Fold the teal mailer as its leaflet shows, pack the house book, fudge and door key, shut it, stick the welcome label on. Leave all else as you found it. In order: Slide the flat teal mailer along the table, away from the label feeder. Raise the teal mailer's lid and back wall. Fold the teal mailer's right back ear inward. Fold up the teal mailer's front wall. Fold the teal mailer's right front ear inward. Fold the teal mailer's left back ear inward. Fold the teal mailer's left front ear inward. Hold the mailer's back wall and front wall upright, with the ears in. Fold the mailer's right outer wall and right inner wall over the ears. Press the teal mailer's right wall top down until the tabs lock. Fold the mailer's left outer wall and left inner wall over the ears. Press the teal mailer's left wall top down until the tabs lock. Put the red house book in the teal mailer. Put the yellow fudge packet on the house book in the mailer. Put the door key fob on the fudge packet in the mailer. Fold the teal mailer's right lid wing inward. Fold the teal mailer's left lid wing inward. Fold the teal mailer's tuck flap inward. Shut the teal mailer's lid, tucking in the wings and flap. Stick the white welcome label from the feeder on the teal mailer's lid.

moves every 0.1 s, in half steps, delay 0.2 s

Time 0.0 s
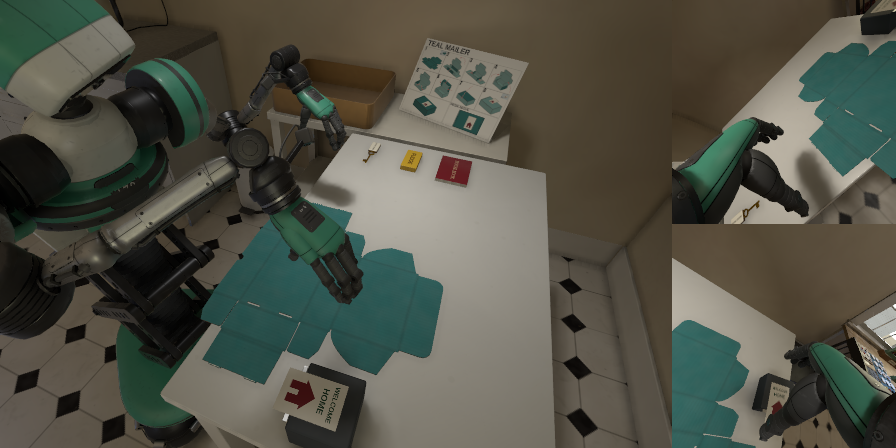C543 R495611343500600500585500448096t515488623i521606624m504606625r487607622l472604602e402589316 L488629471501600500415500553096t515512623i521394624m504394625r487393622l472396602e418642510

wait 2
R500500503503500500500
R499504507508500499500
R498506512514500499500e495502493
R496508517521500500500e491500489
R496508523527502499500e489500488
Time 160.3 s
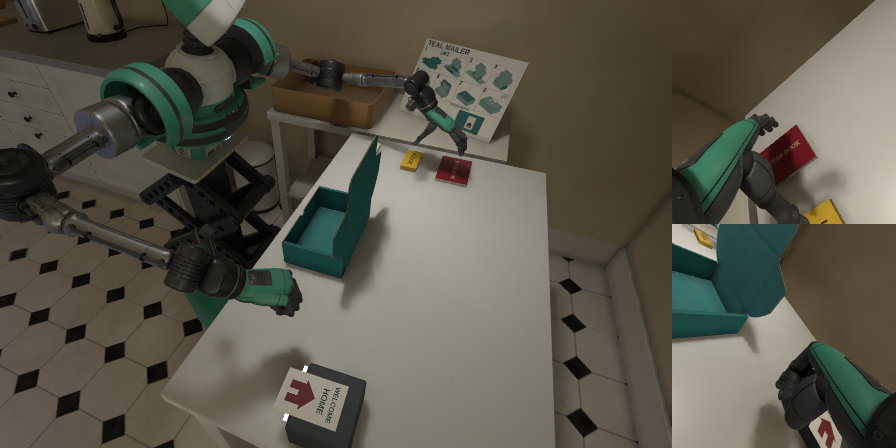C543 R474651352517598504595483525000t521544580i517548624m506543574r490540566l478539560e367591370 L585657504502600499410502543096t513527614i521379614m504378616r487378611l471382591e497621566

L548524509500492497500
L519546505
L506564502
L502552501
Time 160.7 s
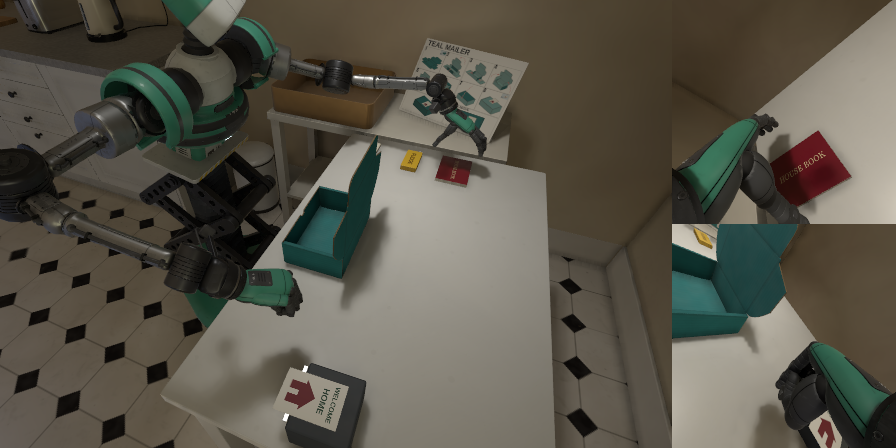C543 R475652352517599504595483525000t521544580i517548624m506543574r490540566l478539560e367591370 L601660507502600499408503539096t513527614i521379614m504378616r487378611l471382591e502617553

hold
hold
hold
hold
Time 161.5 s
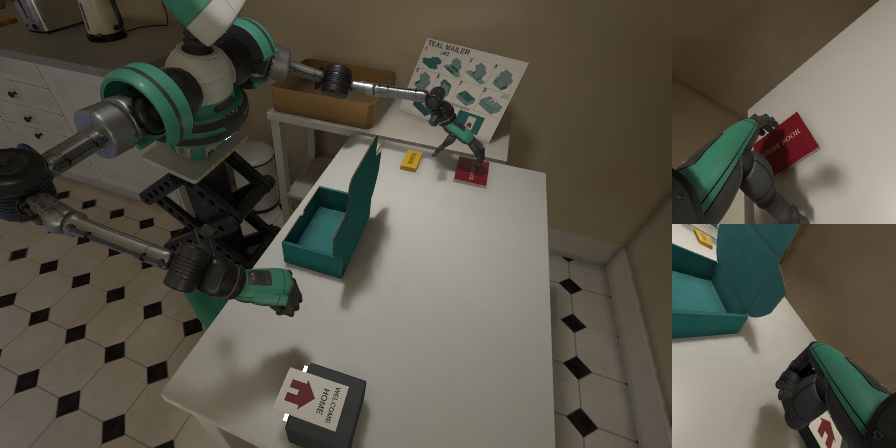C543 R474651352517598504595483525000t521544580i517548624m506543574r490540566l478539560e367591370 L602669507503600499407504538096t513527614i521379614m504378616r487378611l471382591e501620551

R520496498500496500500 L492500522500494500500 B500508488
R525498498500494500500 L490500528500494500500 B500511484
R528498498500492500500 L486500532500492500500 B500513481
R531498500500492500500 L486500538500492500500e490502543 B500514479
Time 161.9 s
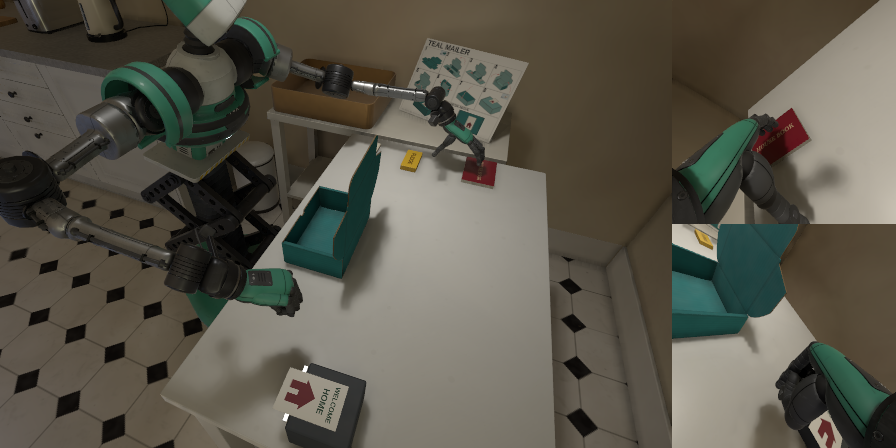C543 R475651352517599505595483525000t521544580i517548624m506543574r490540566l478539560e367596372 L602669507504600499407504537096t513527614i521379614m504378616r487378611l471382591e502621553

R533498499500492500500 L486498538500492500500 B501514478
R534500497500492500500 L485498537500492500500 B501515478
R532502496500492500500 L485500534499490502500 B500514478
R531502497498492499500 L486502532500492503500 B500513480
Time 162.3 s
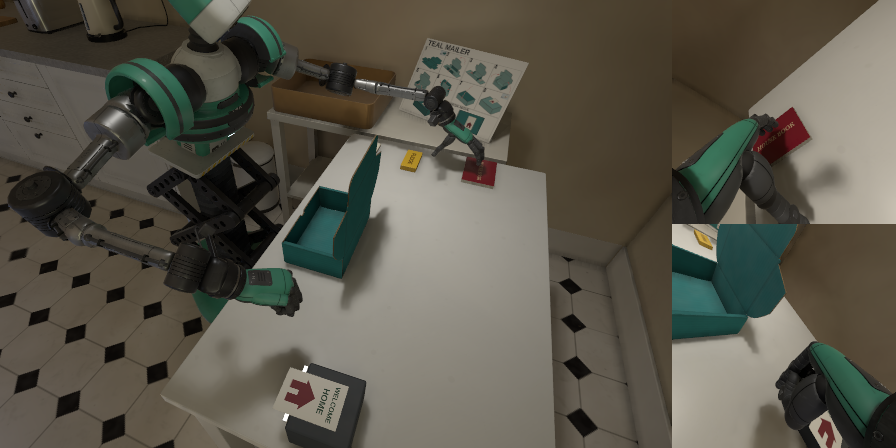C543 R475651352517598505595483525000t521544580i517548624m506543574r490540566l478539560e369608378 L602669508504600499408504538096t513527614i521379614m504378616r487378611l471382591e505622561

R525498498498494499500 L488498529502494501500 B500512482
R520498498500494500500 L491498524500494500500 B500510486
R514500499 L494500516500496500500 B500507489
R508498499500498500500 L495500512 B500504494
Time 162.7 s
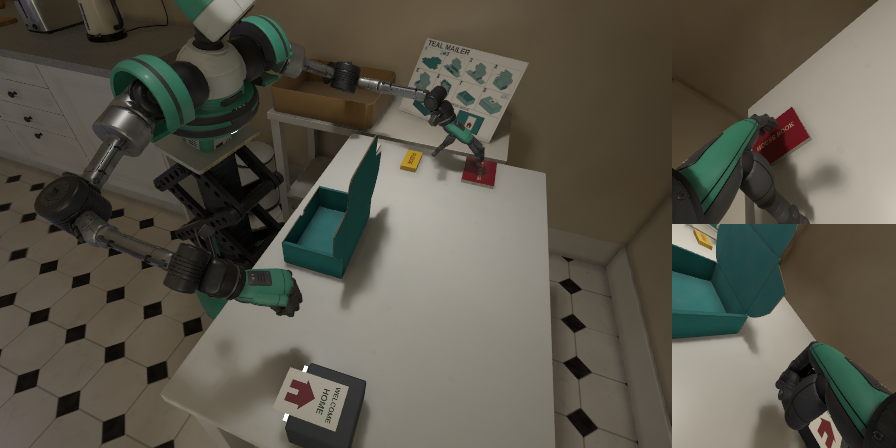C543 R475651352517598504595482525000t521544580i517548624m506543574r490540566l478539560e373615384 L602669508503600499408503538096t513527614i521379614m504378616r487378611l471382591e509623566

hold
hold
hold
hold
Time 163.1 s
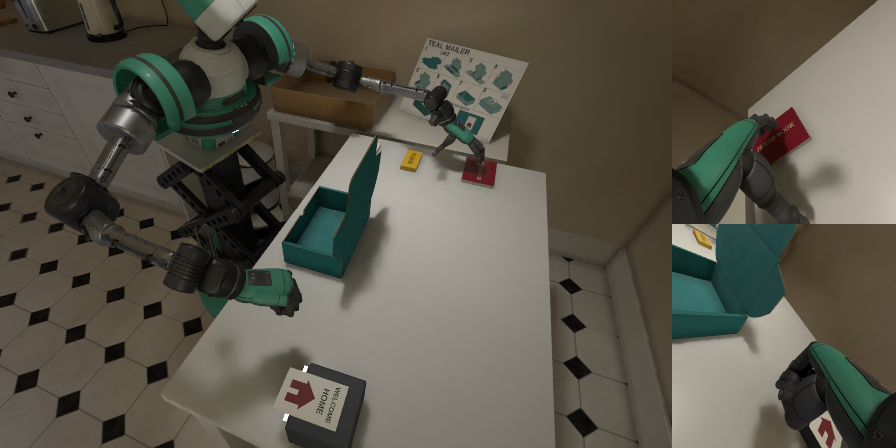C543 R475651352517598505595483525000t521544580i517548624m506543574r490540566l478539560e375616386 L602670508503600499408503538096t513527614i521379614m504378616r487378611l471382591e511623569

R500500500
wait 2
L538502492t502497502i500504503m500504503r500504503l501503503
L573504485t502492504i500505502m500503501
L575510482t502499501i500502501m500502501r500501501l500501501
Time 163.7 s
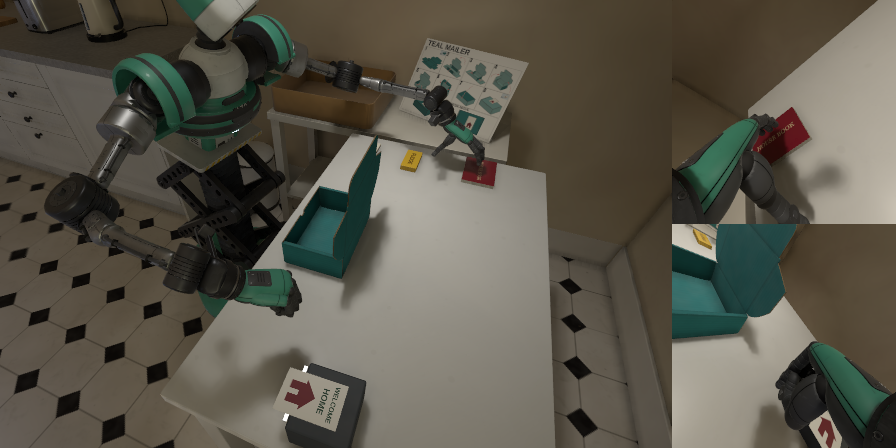C543 R475651352517598505595483525000t521544580i517548624m506543574r490540566l478539560e375616386 L602669508503600499408503538096t513527614i521379614m504378616r487378612l471382591e511623569

L556516487t501496502i500503502m500502501r500501501l500501501
L531530494t501485506i500509504m500506502
L513540497498500499500t499500500i500499500m500501500
L503544500t500492502i500504501m500503501
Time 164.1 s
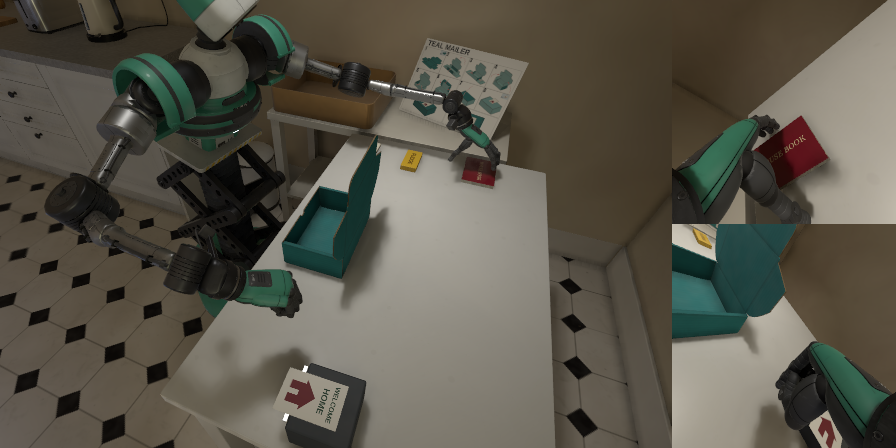C543 R475652352517598505595483525000t521544580i517548624m506543574r490540566l478539560e375616386 L616672505503600499408503538096t515521617i521384617m504382618r487381614l472384593e515618551

L501532498t500509496i500495498m500497500
L500518500
hold
hold
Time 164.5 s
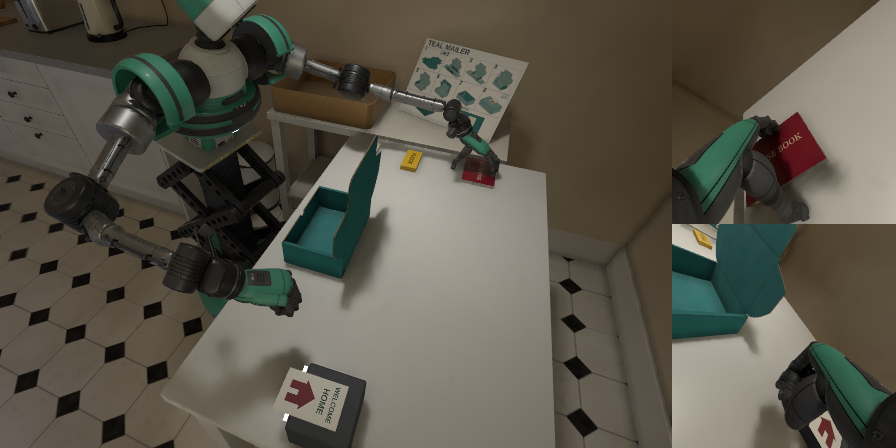C543 R474651352517598505595482525000t521544580i517548624m506543574r490540566l478539560e375616386 L617678505504600498408505538096t515518618i521385618m504384618r487382615l472385594e515618544

Lm500500501
L496508502t500504498i500497498m500497499r500497497l500497497
L496496502t500505497i500496497m500497498r500496497l499497497
L497482503
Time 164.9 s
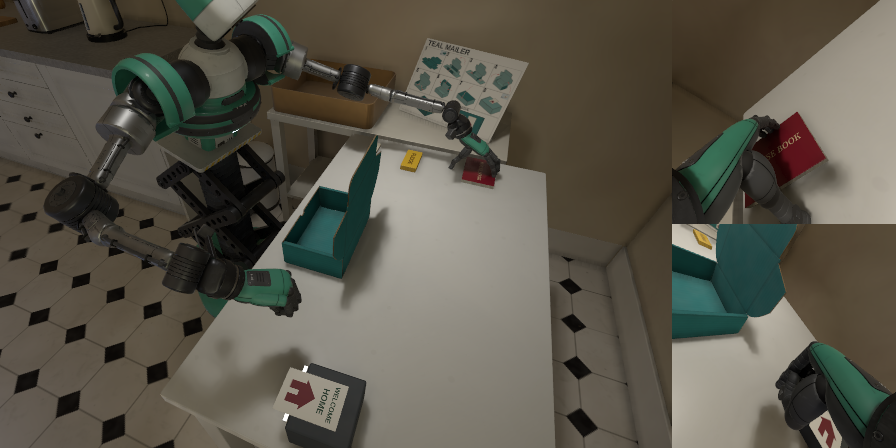C543 R474651352517598505595482525000t521544580i517548624m506543574r490540566l478539560e375616386 L618679505505600498408506538096t515523616i521382617m504380617r487382615l472385594e515618544

L499466502
L497460500
L497462500m500501500
L499466502
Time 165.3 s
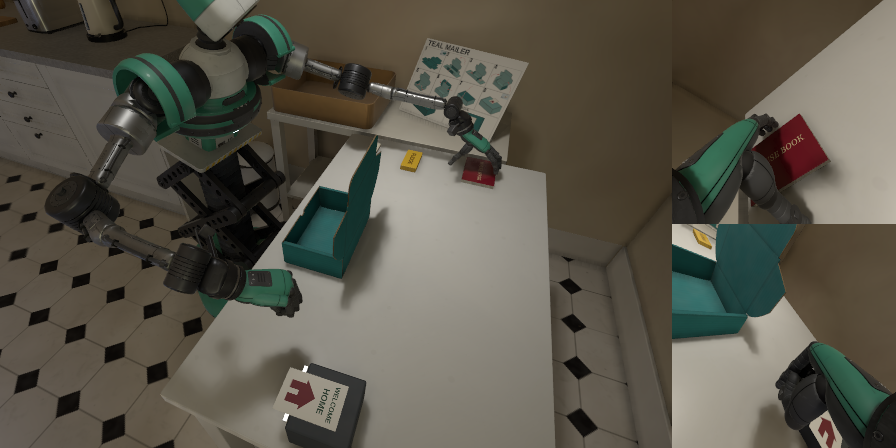C543 R475651352517598505595483525000t521544580i517548624m506543574r490540566l478539560e375616386 L617675505504600498408504538096t515527614i521379614m504377615r487378612l472383593e516618546

L500478500
hold
hold
hold
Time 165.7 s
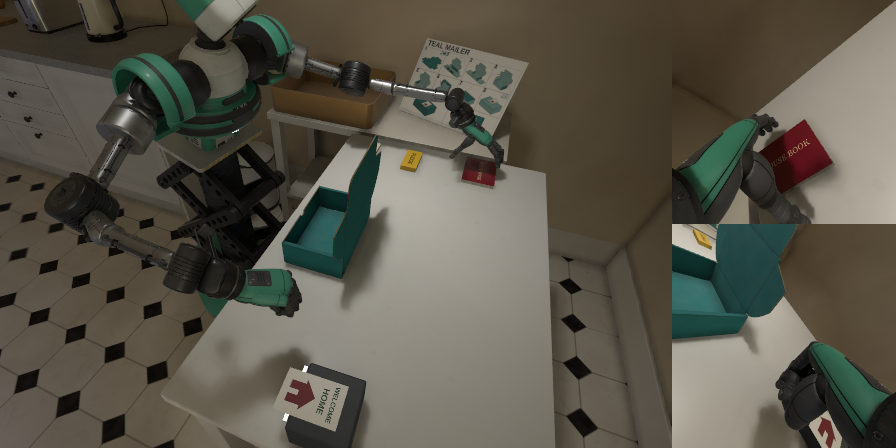C543 R475651352517598505595483525000t521544580i517548624m506543574r490540566l478539560e375616386 L617669505503600498408504538096t515527614i521379614m504378615r487378612l472383593e516617548

R502498501 L499500504 B500500499
R507498504500498500500 L500500513 B500501496
R516500506500496500500 L498500524500496500500 B500502492
R525500508500496500500 L499498533500494500500 B500503488
R532500511500494500500 L498500543500494500500 B500503484
R537498512500492500500 L497500550500492500500 B500504481
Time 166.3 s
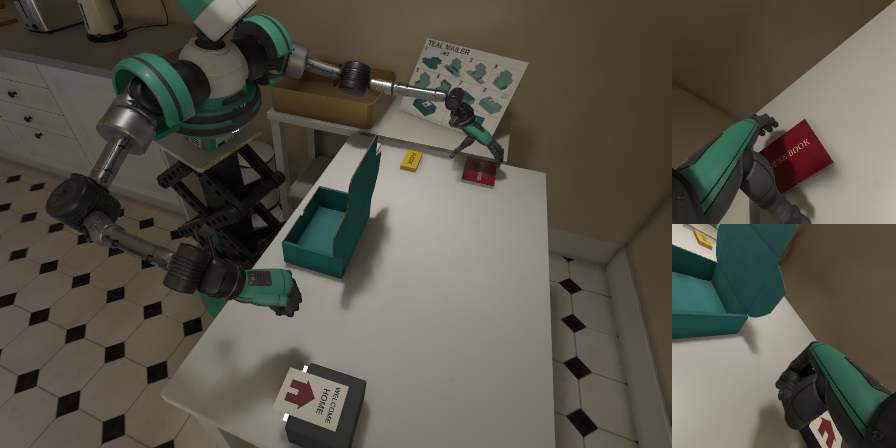C543 R475651352517598505595483525000t521544580i517548624m506543574r490540566l478539560e375617387 L617669505503600498408504538096t515527614i521379614m504378615r487378612l472383593e516617550

R539500512500492500500 L495500556500492500500 B500505479
R542500515500492500500 L494500557500492500500 B500505478
R544498516500492500500 L495500559500492500500 B500505478
R542498515500492500500 L496500557500490500500e493498549 B500505478
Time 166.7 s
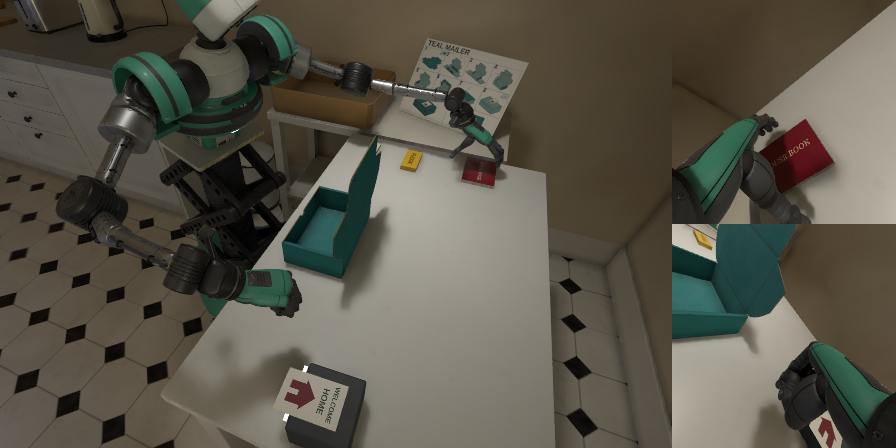C543 R475651352517598505595483525000t521544580i517548624m506543574r490540566l478539560e377619389 L617669505504600498408504538096t515527614i521379614m504378615r487378612l472383593e518619554

R539500512500492500500 L496498551500492500500 B500505480
R534500510498492499500 L495500546502492501500 B500504482
R526500509498494499500 L496500539502494501500 B500503485
R520498507500496500500 L500498528500496500500 B500503488
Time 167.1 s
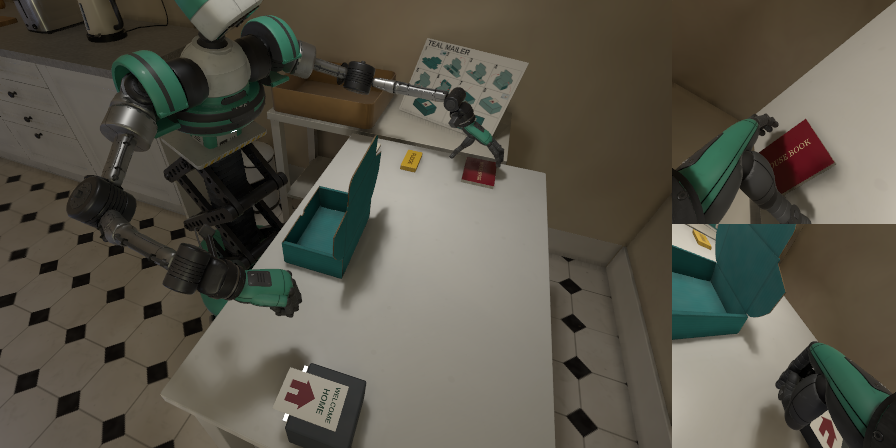C543 R475651352517598505595483525000t521544580i517548624m506543574r490540566l478539560e380620392 L617669505504600498408504538096t515527614i521379614m504378615r487378612l472383593e520620559

R512500505 L499500517 B500502493
R506500502
R502498501 L500500503
hold
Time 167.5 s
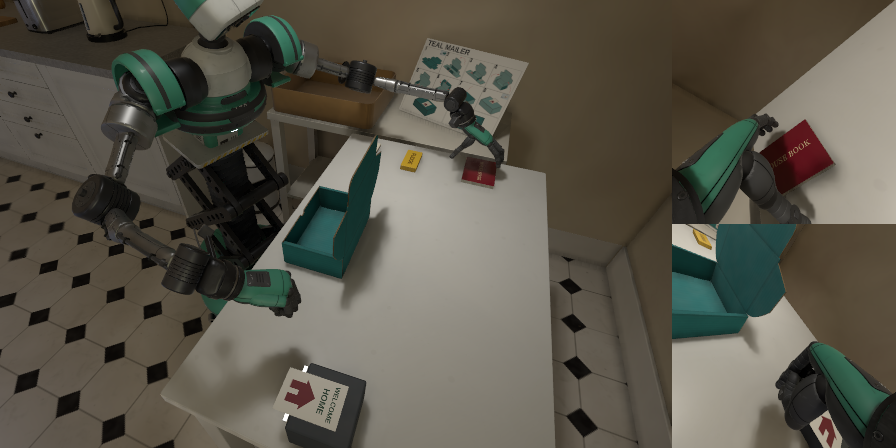C543 R474651352517598505595483525000t521544580i517548624m506543574r490540566l478539560e381621394 L617669505504600499408504539096t515527614i521379614m504378615r487378612l472383593e522620560

hold
hold
L504500501t500500501r500501500l500501501
L527508499t500497502r500504503
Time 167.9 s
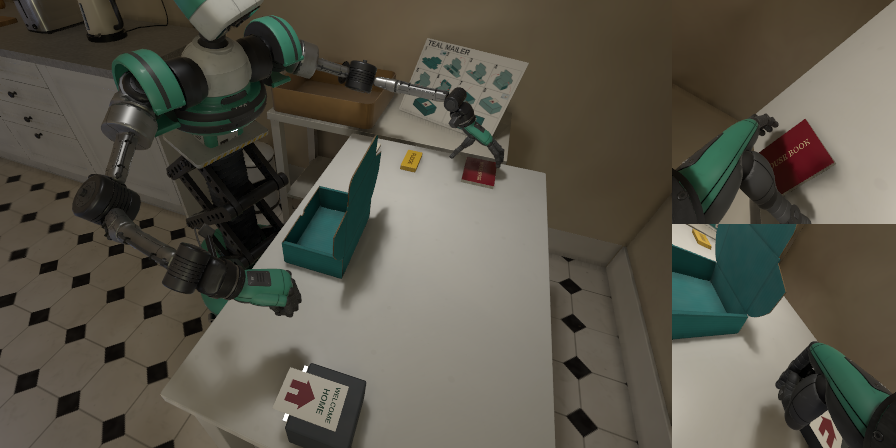C543 R474651352517598505595483525000t521544580i517548624m506543574r490540566l478539560e381621394 L617669505504600499408504539096t515527614i521379614m504378615r487378612l472383593e522620560

L546518495t500491504i500504502m500503501l500501501
L536536494t500498501i500502502m500502502r500501501
L517548496t500496501i500502501m500501500r500501501
L504544501500498500500t501483506i500509504m500505502
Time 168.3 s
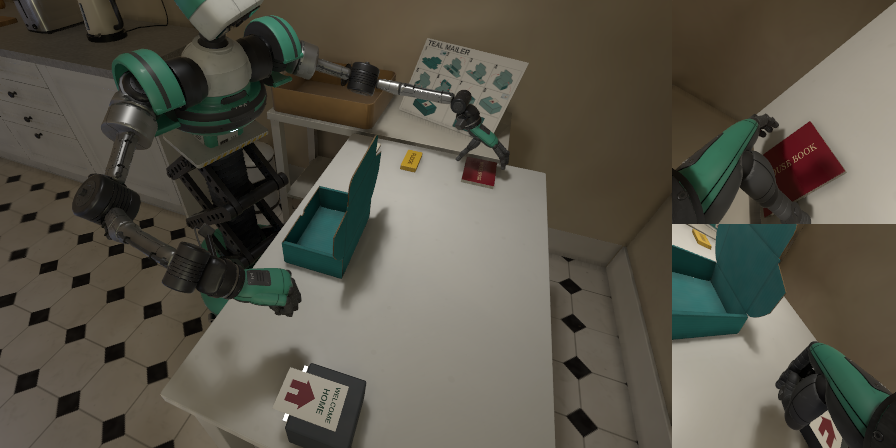C543 R474651352517598505595483524000t521544580i517548624m506543574r490540566l478539560e381621394 L623672505503600498408504539096t515522617i521381615m504380616r487381614l472385594e523619553

L499530502t500499500i500502501m500501500
L499514502t500491504i500506503m500504502
L500506500t501481504i500511504m500507502
Lt501481505i500510504m500506502
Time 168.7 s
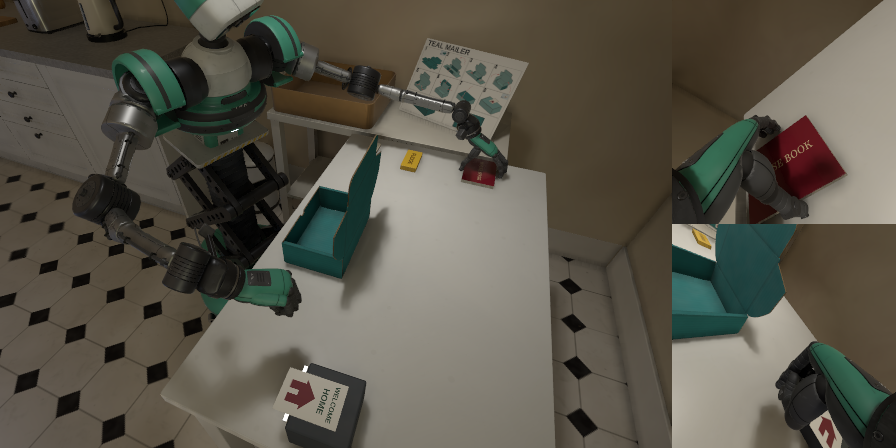C543 R474651352517598505595483524000t521544580i517548624m506543574r490540566l478539560e381621394 L624680505503600499407503538096t515515619i521385618m504382617r488382615l472385594e523619546

Lt500512495i500493497m500497500
Lt500515495i500490496m500496501r500503502l500503502
Lt500513496m500500503r500506503l500505504
Lt500504498i500497499m500504503r500506503l500505504
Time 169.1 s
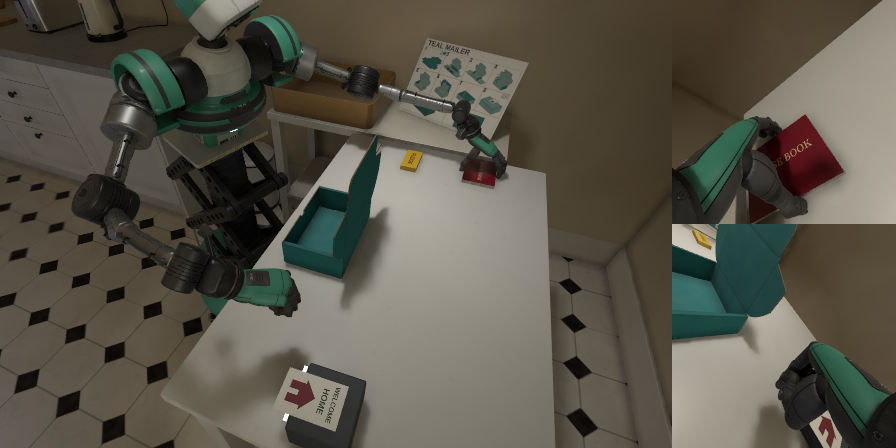C543 R474651352517598505595483524000t521544580i517548624m506543574r490540566l478539560e381621394 L624679505503600499407503538096t515515620i521388619m504385619r488382615l472385594e523619546

Lm500505503r500505503l500505504
Lm500506503r500504503l500505503
Li500499500m500506503r500504502l500505503
Lm500507503r500505502l500505503
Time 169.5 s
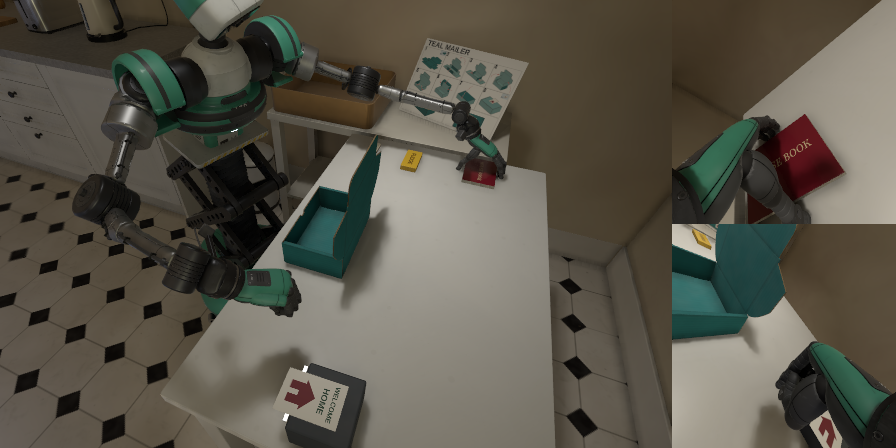C543 R474651352517598505595483524000t521544580i517548624m506543574r490540566l478539560e381621394 L624680505503600499407504538096t515523617i521382617m504387622r488389619l472391599e523620546

Lm500507502r500505501l500503502
Lm500508502
Lr500506500
Lr500501500
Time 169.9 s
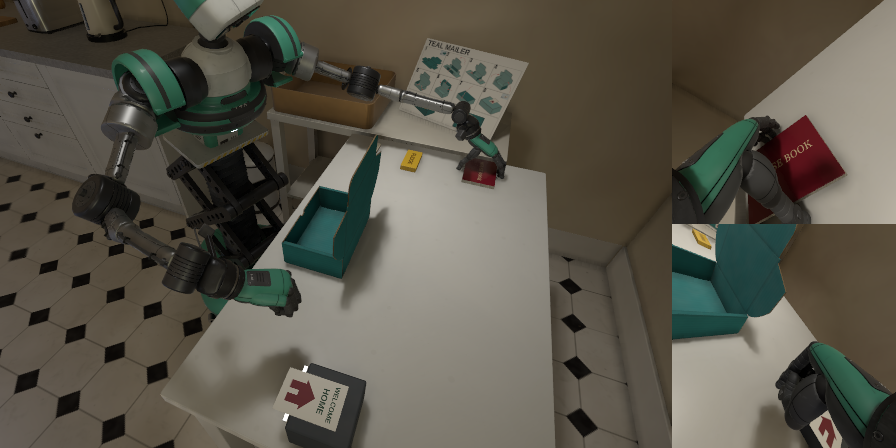C543 R474651352517598505595483524000t521544580i517548624m506543574r490540566l478539560e381621394 L625679505504600498408505538096t515523617i521381617m504389624r488394621l472397603e523620546

Ll500496498
Lm500506501
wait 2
Lt500494503i500506503m500503501r500497500l500502501
Lt500486505i500510504m500505501
L497502500t500480506i500513505m500507501
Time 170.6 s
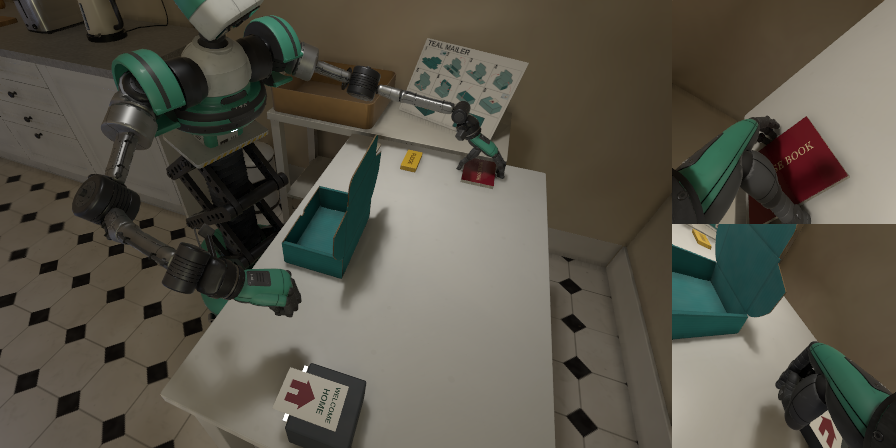C543 R474651352517598505595483524000t521544580i517548624m506543574r490540566l478539560e381621394 L625679505504600498408505538096t515523617i521381617m504391624r488396621l472393601e523620546

Lt500482504i500511504m500510502r500504501l500499499
Lt500484503i500507503
L500506500t500485503i500506502m500509501
Lt500485503i500507502r500503501
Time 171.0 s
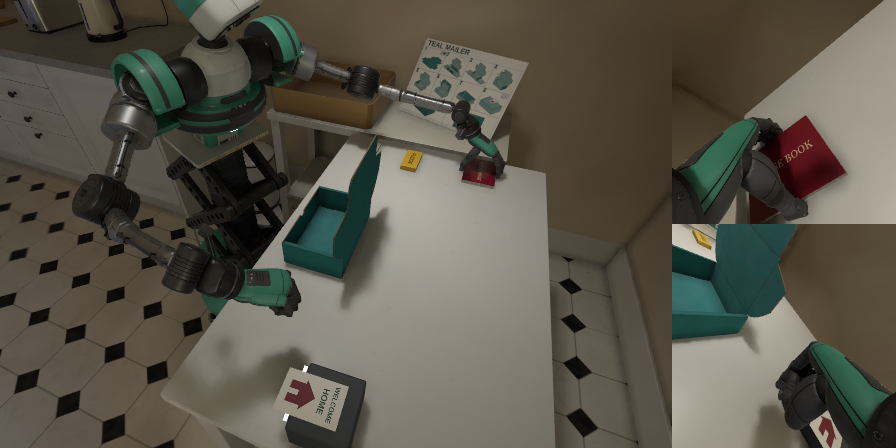C543 R474651352517598505595483525000t521544580i517548624m506543574r490540566l478539560e381621394 L624679505504600499407504538096t515511622i521394622m504395625r488394621l472395602e523620546

L500504500m500509501
Li500506502
Lt500484503m500509501
L499502502
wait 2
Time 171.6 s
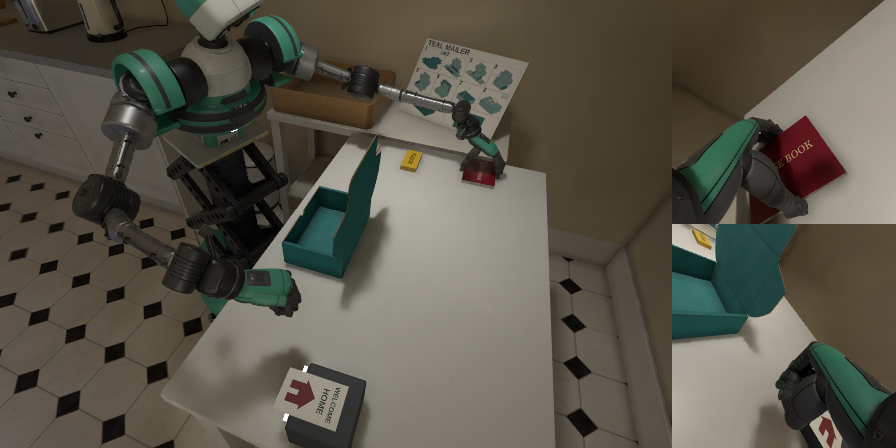C543 R474651352517598505595483524000t521544580i517548624m506543574r490540566l478539560e381621394 L624679505504600499407504538096t515511622i521395623m504396625r487395622l472394601e523620546

L500490500
L499478502
L500452500
L499434502
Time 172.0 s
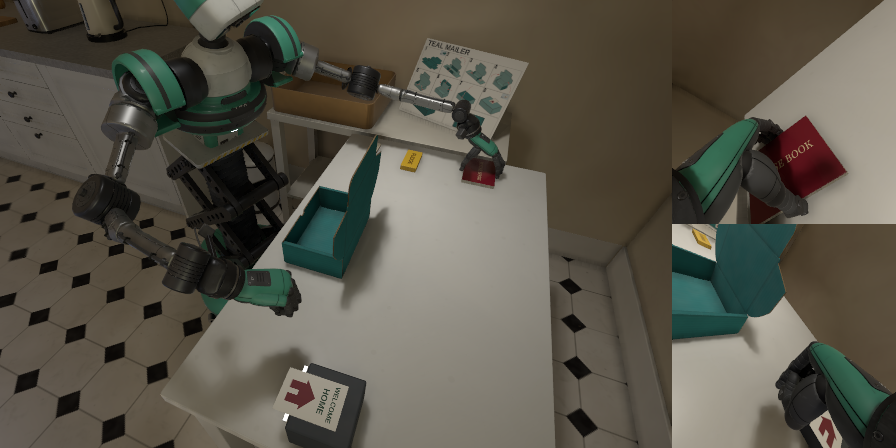C543 R474651352517598505595483524000t521544580i517548624m506543574r490540566l478539560e381621394 L624678505503600499408503538096t515511622i521395623m504396625r487395622l472394601e523620547

L494430500
L486442504
L462454505
L438464508500498500500
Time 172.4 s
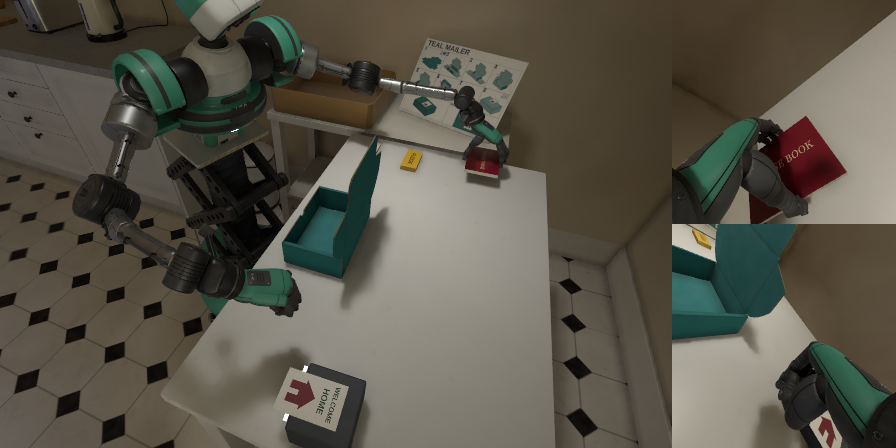C543 R474651352517598505595483524000t521544580i517548624m506543574r490540566l478539560e381621394 L624666505503600499407504538096t515511622i521395623m504396625r487396622l472394601e524617551

L426476511
L427482509t498483503i500506502
L431488505502500501500
L432488503
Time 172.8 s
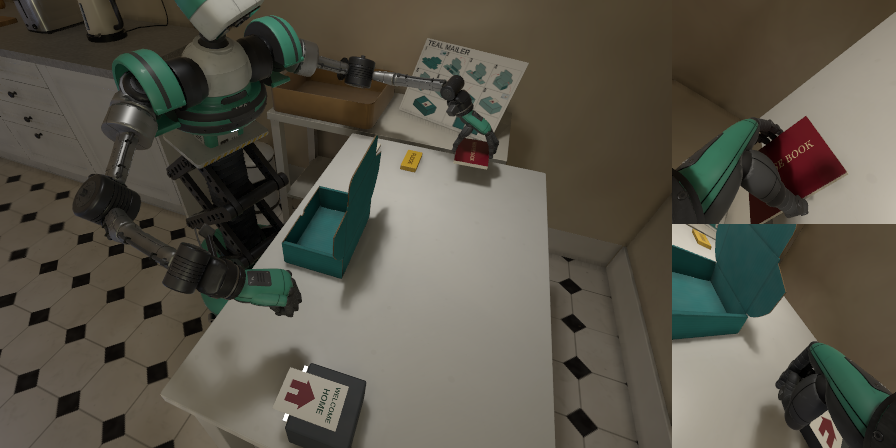C543 R474651352517598505595483525000t521544580i517548624m506543574r490540566l478539560e381621394 L612660506504600498407504537096t515511622i521395623m504396625r487396622l472394601e521618566

L429488503e481474557
L425488505500500503500e481466557
L422490505m501510501
L421492504500500506500
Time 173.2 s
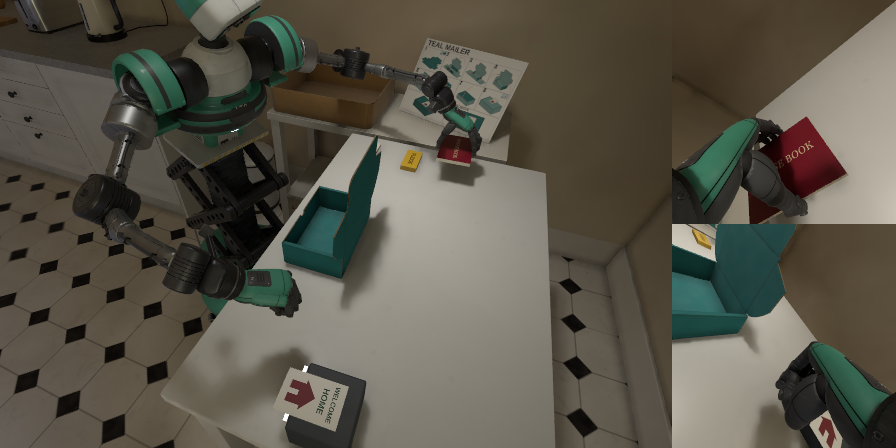C543 R475651352517598505595483524000t521544580i517548624m506543574r490540566l478539560e381621394 L597658507504600499407504537096t514511622i521395623m504396625r487395622l472394601e517615578

L423492501500500506500
L425492499502500507500
L426492498501500508500
L424492497502500510500
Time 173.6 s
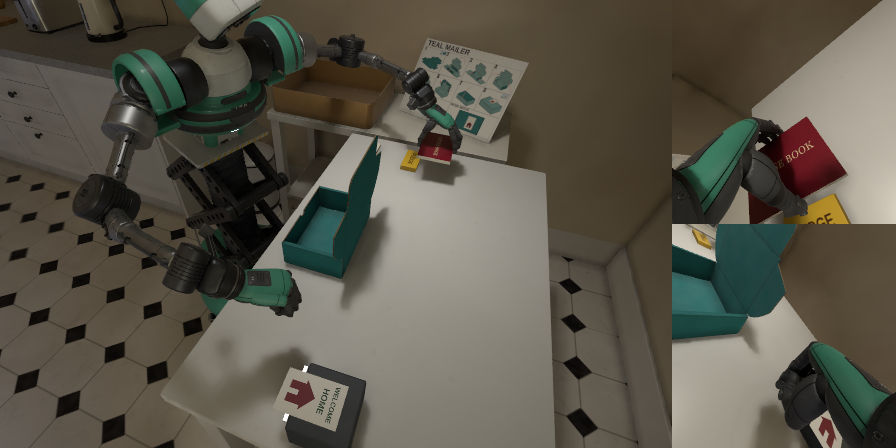C543 R474651352517598505595483525000t521544580i517548624m506543574r490540566l478539560e381621394 L581656507501600500407501537096t514511623i521395623m504396625r487395622l472394601e513608588

L410492489504500511500
L398494482505500512500
L407494480507500511500
L427496481505500509500
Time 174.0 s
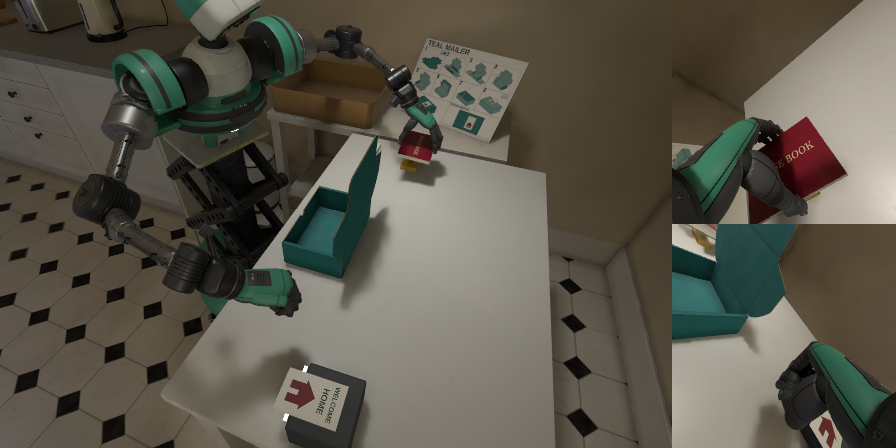C543 R475651352517598505595483524000t521544580i517548624m506543574r490540566l478539560e381621394 L564655506495600502407494537096t514511623i521395623m504396625r487395622l472394601e511602593

L440496481505500507500
L443498481505500507500
L440496478508500506500
L440496475508498506500
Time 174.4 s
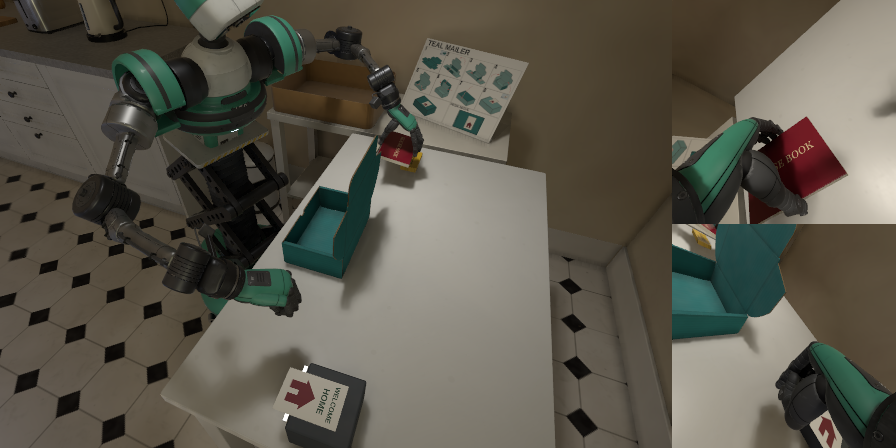C543 R475651352517598505595483524000t521544580i517548624m506543574r490540566l478539560e381621394 L549654502489599505408488536096t514511623i521395623m504396625r487395622l472394601e511602592

L438496474507498504500
L441498474507498504500t500484503m500510501
L441498471510496503500
L442498470512496502500
